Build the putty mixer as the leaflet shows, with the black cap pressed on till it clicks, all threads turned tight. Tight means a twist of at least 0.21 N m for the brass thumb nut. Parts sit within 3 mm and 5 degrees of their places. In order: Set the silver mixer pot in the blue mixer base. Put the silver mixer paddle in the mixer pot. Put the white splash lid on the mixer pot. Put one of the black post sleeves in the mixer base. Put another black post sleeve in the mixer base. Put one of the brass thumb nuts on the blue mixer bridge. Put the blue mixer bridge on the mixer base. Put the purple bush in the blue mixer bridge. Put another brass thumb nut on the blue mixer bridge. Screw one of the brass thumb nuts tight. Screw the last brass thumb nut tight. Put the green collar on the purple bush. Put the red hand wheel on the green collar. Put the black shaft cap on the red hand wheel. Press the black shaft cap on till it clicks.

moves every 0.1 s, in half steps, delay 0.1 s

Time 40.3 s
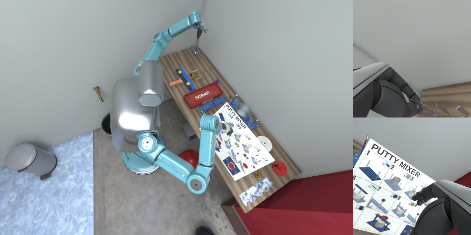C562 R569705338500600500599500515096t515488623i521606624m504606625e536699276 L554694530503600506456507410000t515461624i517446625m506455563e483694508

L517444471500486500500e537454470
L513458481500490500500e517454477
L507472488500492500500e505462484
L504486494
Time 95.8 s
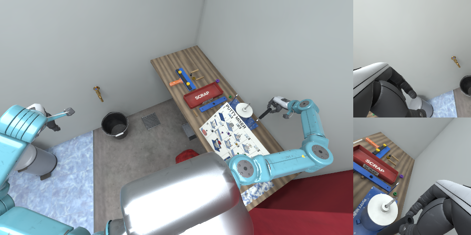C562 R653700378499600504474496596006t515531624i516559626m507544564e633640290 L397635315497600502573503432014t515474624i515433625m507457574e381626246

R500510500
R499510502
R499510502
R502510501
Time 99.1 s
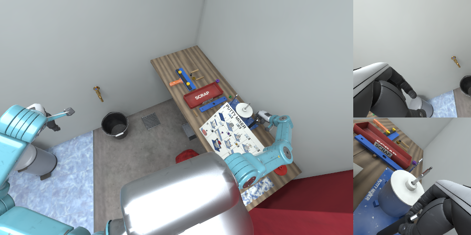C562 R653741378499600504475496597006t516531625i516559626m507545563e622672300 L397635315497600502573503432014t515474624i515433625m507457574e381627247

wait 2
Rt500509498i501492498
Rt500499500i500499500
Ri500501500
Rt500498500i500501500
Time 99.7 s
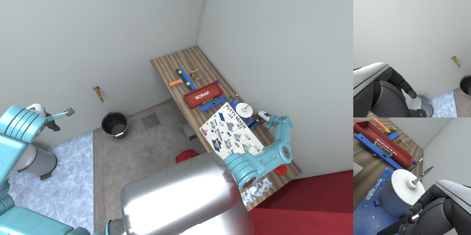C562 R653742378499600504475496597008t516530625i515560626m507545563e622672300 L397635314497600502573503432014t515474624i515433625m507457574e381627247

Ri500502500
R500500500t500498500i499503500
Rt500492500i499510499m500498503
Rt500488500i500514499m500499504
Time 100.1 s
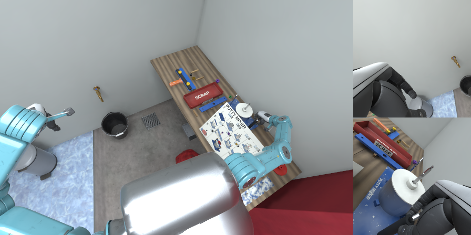C562 R653742378499600504475496597011t516528625i515562626m507545563e622672300 L397635315497600502573503432014t515474624i515433625m507457574e381627247

Rt499491499m500499508
Rt499496500
Ri500502500m500500506
Rm499500506
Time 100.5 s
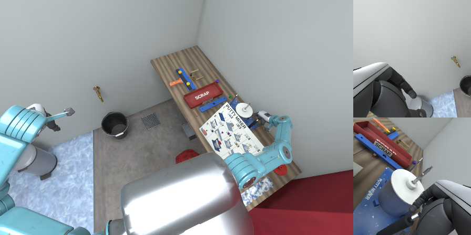C562 R653742378499600504475496597026t515518624i515575625m507544570e622672300 L398635314497600502573503432014t515474624i515433625m507457574e381627247

Rm499501506
Rm499501506
Rm500501505
Rm500500503
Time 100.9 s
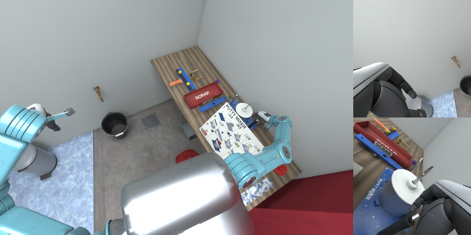C562 R653742378499600504475496597027t515518625i515576625m506544577e622672300 L397635315497600502573503432014t515474624i515433625m507457574e381627247

hold
Rm500500501
R500488500
R500466500
R499438497500498500500m500500499
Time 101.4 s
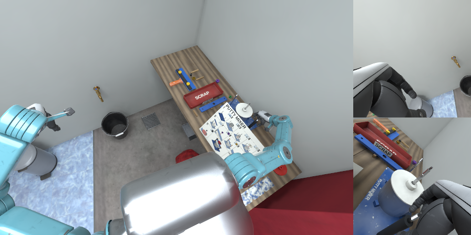C562 R653740378499600504475496597027t515518625i515576625m506544579e622671300 L397635315497600502573503432014t515474624i515433625m507457574e381627247

R498414493500496500500m500499498
R496422477500486500500
R494452455500474500500m500499498
R492484437499466502500m500500498
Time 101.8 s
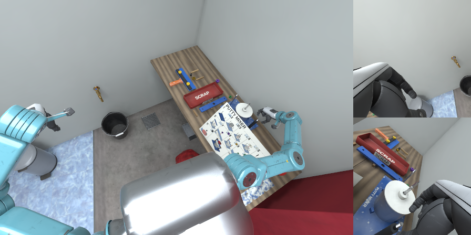C562 R652725375499600504468496595026t515518625i515576625m506543577e628665292 L397635314497600502573503432014t515474624i515433625m507457574e381627247

R490502432499462502500
R490510432499462502500m500500498
R490512432500462500500
R490512432498462499500m500500499
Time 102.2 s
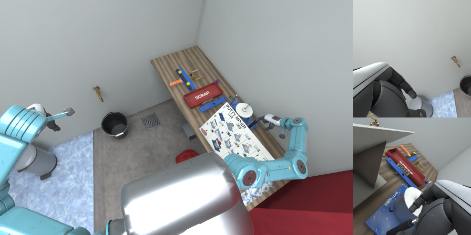C562 R651725361498600504444496583026t515518625i515576625m506543575e629665285 L397635314497600502573503432014t515474624i515433625m507457574e381627247

R490512432497462501500
R489512434499462502500
R490512438499464502500
R491510445498470499500
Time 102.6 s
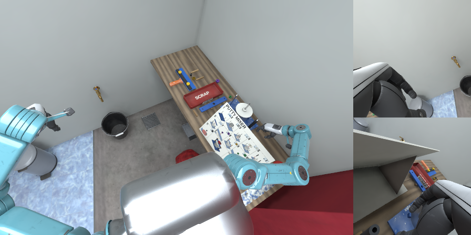C562 R648728347497600503424496565026t515518625i515576625m506543574e629666279 L397635315497600502573503432014t515474624i515433625m507457574e381627247

R493508457498478499500
R496504473500486500500
R500502489499492502500
R501500498
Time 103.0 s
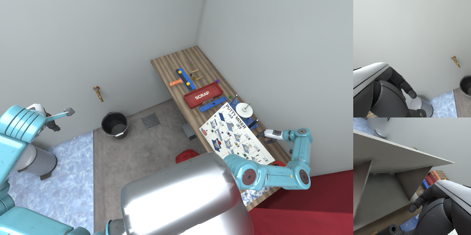C562 R647729339497600502415496553026t515518625i515576625m506543574e629666275 L397635314497600502573503432014t515474624i515433625m507457574e381627247

hold
hold
R500518500t500504500i500497500
R499536502t500504499
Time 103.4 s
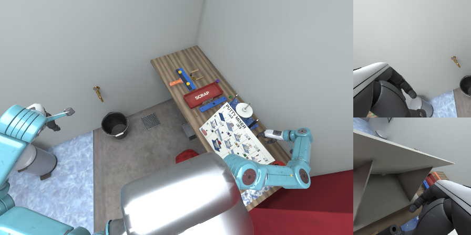C562 R647729339496600502415496553026t515518625i515576625m506543574e629666276 L397635314497600502573503432014t515474624i515433625m507457574e381627247

R499548502501500498500t501509498i501492499m500500498
R499550502t500502500i500499500m500501500
R500546500t500506499i500495499m500500499
R500536500t499497501i499502501m500500501
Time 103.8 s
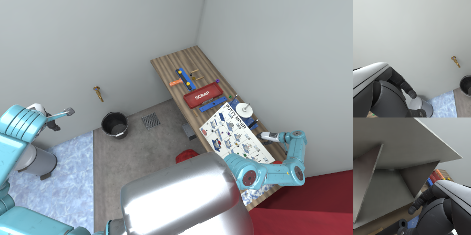C562 R647739339497600502415496553018t516524624i516571625m506544574e627670279 L397635315497600502573503432014t515474624i515433625m507457574e381627247

R500520500
hold
Rt500498500
hold
hold
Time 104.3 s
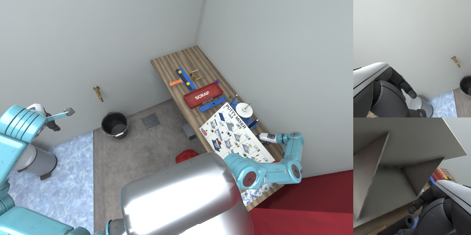C562 R647743339497600502415496553021t515522624i515573626m506543574e626672281 L397635314497600502573503432014t515474624i515433625m507457574e381627247

Rt500505500i500493499
hold
Rt500505500i500493500
Rt500504500i500495500
Rt500504500i500495500
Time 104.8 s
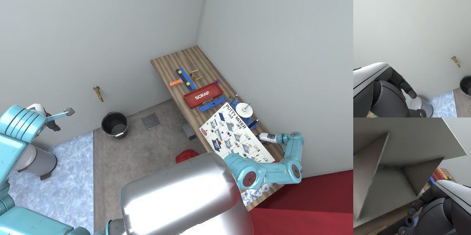C562 R647743339497600502415496553013t515527624i515566626m506543574e626672281 L397635314497600502573503432014t515474624i515433625m507457574e381627247

Rt500504500i500494500
Rt500504500i500495500
Rt500505500i501494500
Rt500505498i501495498
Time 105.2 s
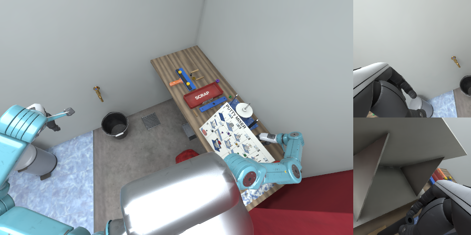C562 R647743339497600502415496553007t515530625i515561626m506543574e626672281 L397635314497600502573503432014t515474624i515433625m507457574e381627247

Rt501511497i502489496m500500497
Rt502516495i503485494
Rt502516495i502486495m500500497
Rt502517495i502485495m500500497
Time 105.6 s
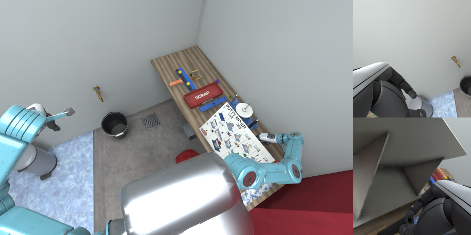C562 R647743339497600502415496553005t515531624i516559625m506544572e626672281 L397635315497600502573503432014t515474624i515433625m507457574e381627247

Rm500500497
Rt502516495m500500497
hold
Rm500500497
R500496500
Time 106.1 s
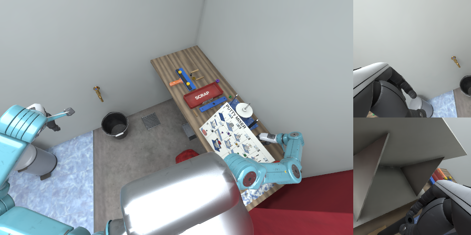C562 R647743339497600502415496553005t515532624i516559626m506544568e626672281 L397635315497600502573503432014t515474624i515433625m507457574e381627247

R500476504500502500500
R497454514500508500500m500500497
R491436535500518500500
R487430557500526500500
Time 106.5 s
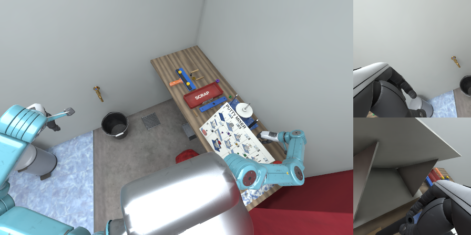C562 R647736341497600502417497556005t515532624i516560626m506544565e627670279 L398635315497600502573503432014t515474624i515433625m507457574e381627247

R482434574500534500500m500501498
R481440583500538500500
R481444583502540501500
R479444582502540501500
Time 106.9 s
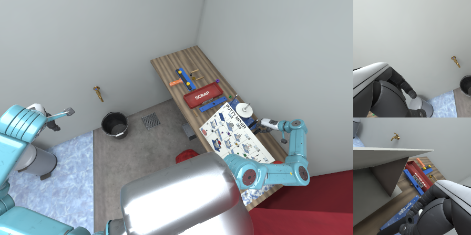C562 R643723357498600502433497574006t515532624i516560626m506545563e629666279 L397635315497600502573503432014t515474624i515433625m507457574e381627247

R479444582502540501500
R481444583500538500500
R481444583500538500500
R478444584502540501500
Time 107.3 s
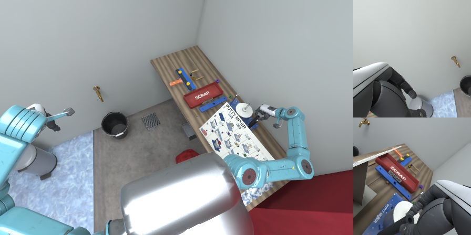C562 R639711374499600503456497590006t515532624i516560626m506545563e630661284 L397635314497600502573503432014t515474624i515433625m507457574e381627247

R479444582502540501500
R479444582502540501500
R481446583500540500500
R480448585500540500500
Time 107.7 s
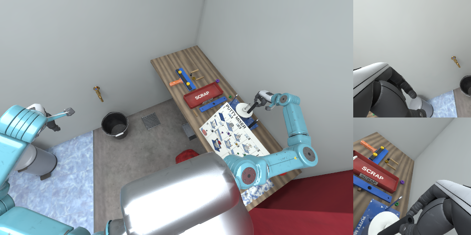C562 R635700391499600504483496598006t515532624i516560626m506545563e631652294 L397635314497600502573503432014t515474624i515433625m507457574e381627247

R480454585502540501500
R479460582502540501500
R479464582500540500500
R479464582500540500500
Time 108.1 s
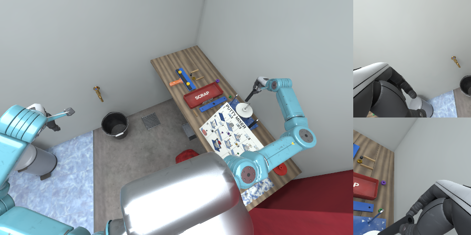C562 R631691408500600504511496599006t515532624i516560626m506545563e627643308 L397635314497600502573503432014t515474624i515433625m507457574e381627247

R480466580501538498500
R482468574501536498500
R486474559503528499500e445468564
R490480543502520501500e453474548
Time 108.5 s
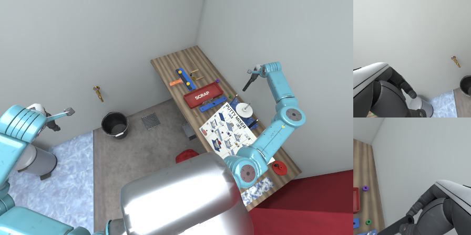C562 R627684424501600503537497593006t515532624i516560626m506545563e617634325 L397635315497600502573503432014t515474624i515433625m507457574e381627247

R498488523
R499498508500504500500
R502500501501502498500
R500500500
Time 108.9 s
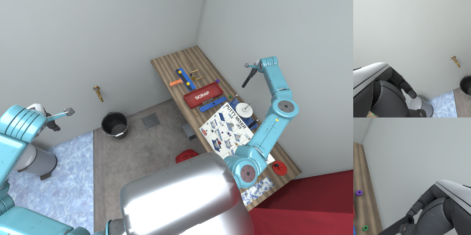C562 R626682428501600504543496590006t515532624i516560626m506545563e610631332 L397635315497600502573503432014t515474624i515433625m507457574e381626246

hold
hold
R500504500e503512499 L500504500
R500518500e503538499 L500518500e499518504
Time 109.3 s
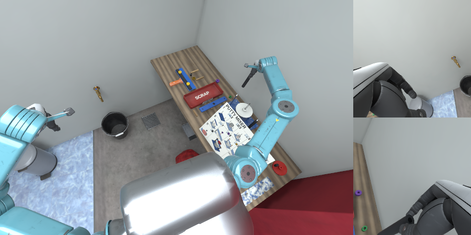C562 R626682428502600504543496590006t515532624i516560626m506545563e610631332 L397635315497600502573503432014t515474624i515433625m507457574e381626246

R500538500e504564500 L499536502e499536504
R500550500e504578501 L499550502e497548503
R500556500e502578501 L499556502e496550500
R500554500e502570501 L500554500e494546498
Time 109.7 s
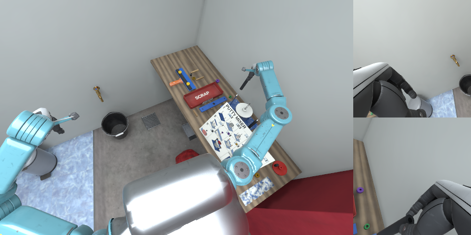C562 R626691428502600504543496590006t515532624i516560626m506545563e611642332 L397643315497600502573503432014t515474624i515433625m507457574e381633247

R500542500e501560503 L501544498e496540499
R500532500e501558503 L501536498e497536503
R500522500e499552502 L500522500e499526504
R500508500e500530500 L500506500
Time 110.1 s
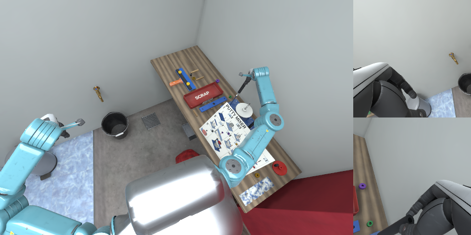C562 R626699428502600504543496590006t515532624i516560626m506545563e611656332 L397652315497600502573503432014t515474624i515433625m507457574e380642247

hold
hold
hold
hold
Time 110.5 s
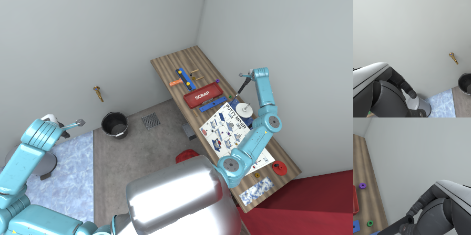C562 R626699428502600504543495590006t515532624i516560626m506545563e612660332 L397652314497600502573503432014t515474624i515433625m507457574e380643247

L500502500
R499504502
R499508502
R499512502
R499512502
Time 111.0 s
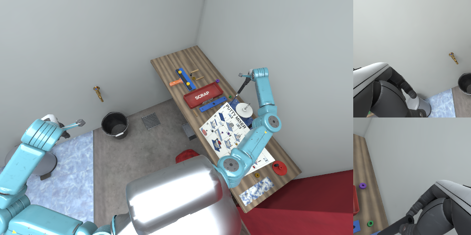C562 R626700429502600504543495590006t515532624i516560626m506545563e611660332 L397652314497600502573503432014t515474624i515433625m507457574e380643247

R499512502
R499510502
R500512500
R500512500
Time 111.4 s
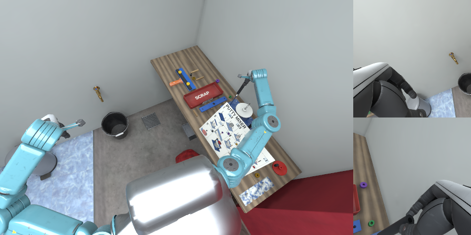C562 R626703429502600504543495590006t515532624i516560626m506545563e611660332 L397652314497600502573503432014t515474624i515433625m507457574e380643247

R500512500
R500510500
R500510500
R500510500
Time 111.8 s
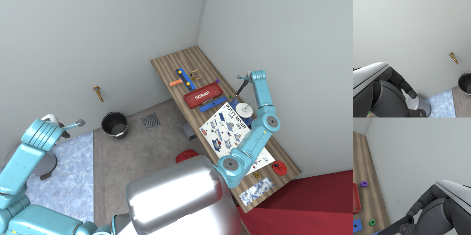C562 R626705429502600504543495590006t515532624i516560626m506545563e611661332 L397652314497600502573503432014t515474624i515433625m507457574e380643247

R500512500
R500512500
R500512500
R500510500
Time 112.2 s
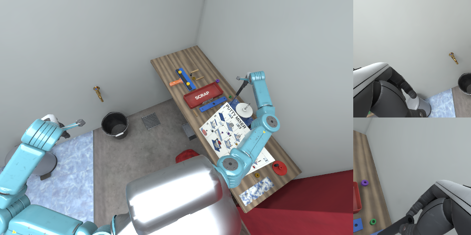C562 R626707429502600504543495590006t515532624i516560626m506545563e611662332 L397652315497600502573503432014t515474624i515433625m507457574e380643247

R500508500
hold
Rt503516495
hold
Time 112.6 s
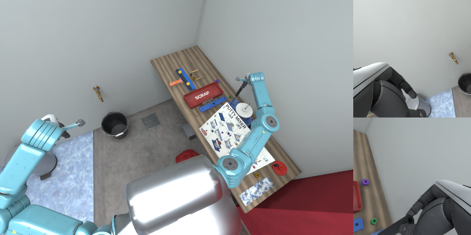C562 R626709429502600504543495590006t515532624i516560626m506545563e611662332 L397652315497600502573503432014t515474624i515433625m507457574e380643247

hold
R500522500
R501546498
R501564498
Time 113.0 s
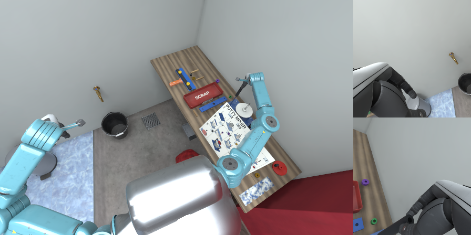C562 R626710429502600504543495590006t516532624i516560626m506545563e611663332 L397652314497600502573503432014t515474624i515433625m507457574e380643247

R502568501
R499572502
R500572500
R500572500
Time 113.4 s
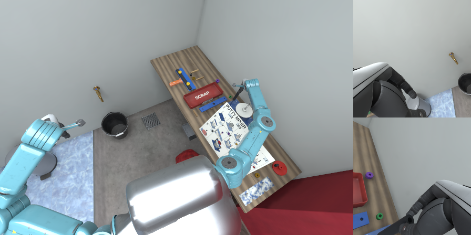C562 R626724429502600504543496590006t516532624i516560626m506545563e609667333 L398652314497600502573503432014t515474624i515433625m507457574e380644247

R500570500
R498560499
R500544500
R500524500
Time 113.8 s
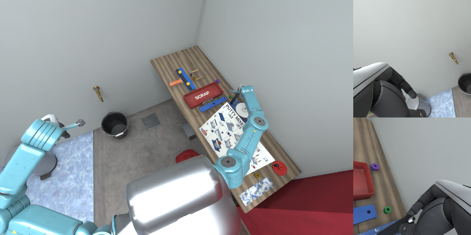C562 R626738429502600504543496590006t516532624i516560626m506545563e605673335 L398652315497600502573503432014t515474624i515433625m507457574e380644247

hold
hold
Rt501512497i502488496
Rt501504499i501496499
Rt500499500i500501500
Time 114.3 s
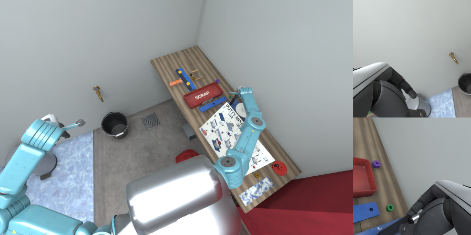C562 R626741429502600504543495590007t516530625i516560626m506545563e603675336 L397652314497600502573503432014t515474624i515433625m507457574e380643247

Rt500499500
Rt500498500i499502500
Rt500498500i499502500
Rt500495500i499507500m500500502
Rt500490500i500511500
Rt500486500i500515500m500499507
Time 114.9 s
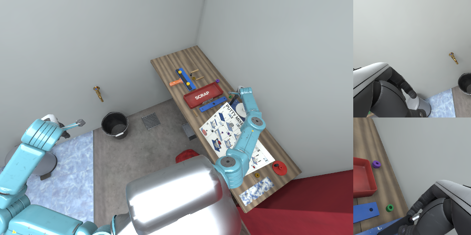C562 R626741429502600504543495590012t516528625i515564626m506545563e604675336 L397652315497600502573503432014t515474624i515433625m507457574e380644247

Ri500513500m500499504
Rm500499508
Rm500500507
Rm500500508
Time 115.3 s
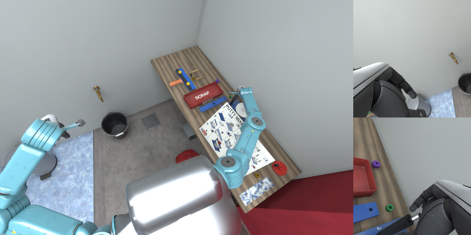C562 R626741429502600504543495590032t515515625i515579626m506544568e604675336 L397652314497600502573503432014t515474624i515433625m507457574e380643247

hold
Rm500501504
hold
hold
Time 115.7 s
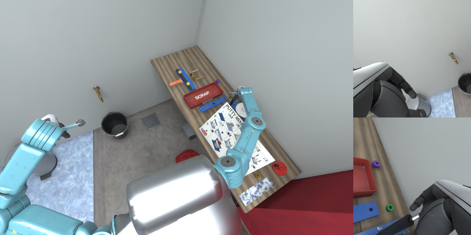C562 R626741429502600504543495590034t516514625i515580626m506544577e604675336 L397652314497600502573503432014t515474624i515433625m507457574e380644247

hold
hold
Rm500500499
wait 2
Rm499499498e498512499
hold
R498502499m500499498e494520498
Rm500499498e494522498
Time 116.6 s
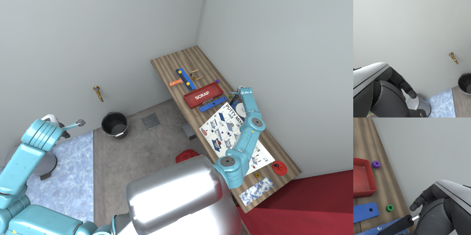C562 R626741429502600504543496590034t516514625i515580626m506544575e603676335 L398652314497600502573503432014t515474624i515433625m507457574e380644247

Re493524497
hold
Re490520498
Re487524499
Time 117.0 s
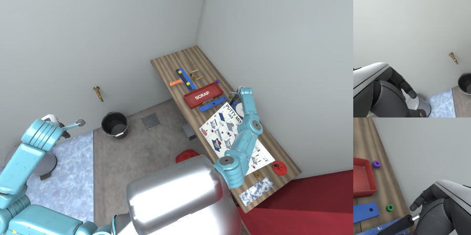C562 R626741429502600504543496590033t516514625i515580626m506544574e602680335 L398652315497600502573503432014t515474624i515433625m507457574e380643247

Rm501499499e487526501
Re487520501
R498502499e486520503
Re483520504
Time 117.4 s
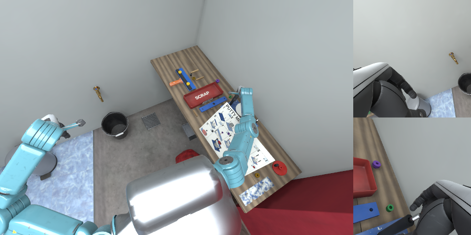C562 R626741429502600504543495590033t516514625i515580626m506543574e599685335 L398652315497600502573503432014t515474624i515433625m507457574e380644247

R498502499500500500500e481518505
Re478516507
Re478516507
Re477514508
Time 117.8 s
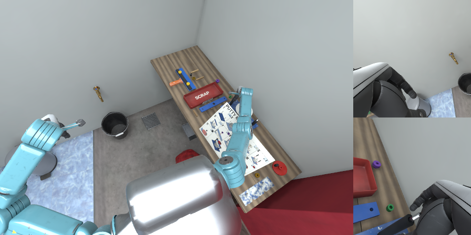C562 R626741429501600504543495590033t516514625i515580626m507543574e596688335 L398652315497600502573503432014t515474624i515433625m507457574e380643247

R498484499498500499500m500500501
R500460496
R506438479
R517428457e535526460
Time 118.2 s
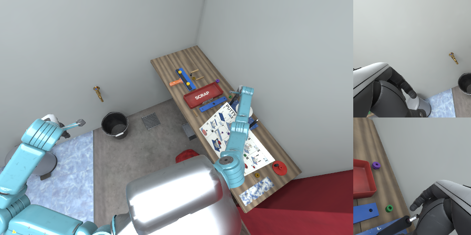C562 R626738429501600504543496590033t516514625i515580626m507543574e594690336 L397652315497600502573503432014t515474624i515433625m507457574e380643247

R529430436500502500500
R534440423
R535448415500502500500
R536452413497502501500
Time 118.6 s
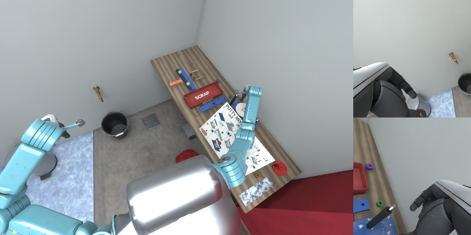C562 R631724417502600504544495590033t516514625i515580626m507543575e602695325 L397652315497600502573503432014t515474624i515433625m507457574e380644247

R538458412497502501500
R539466410
R541474406
R541478406497502501500
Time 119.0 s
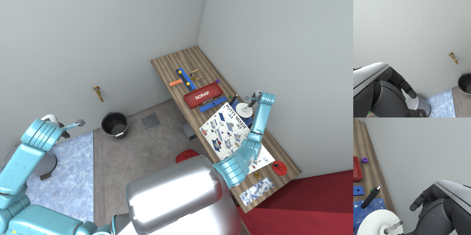C562 R638715399501600504545496589033t516514625i515580626m507543575e609700313 L397652315497600502573503432014t515474624i515433625m507457574e380644247

R541482404
R541488404496502500500
R540494402
R539496404497502501500
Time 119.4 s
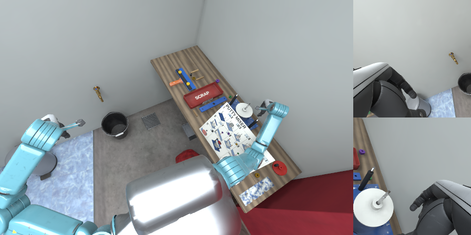C562 R647711379501600503546497589033t516514625i515580626m507543575e611704302 L397652315497600502573503432014t515474624i515433625m507457574e380644247

R538498403497504503500
R536500402497506503500
R534504402497508501500
R532508401497508501500
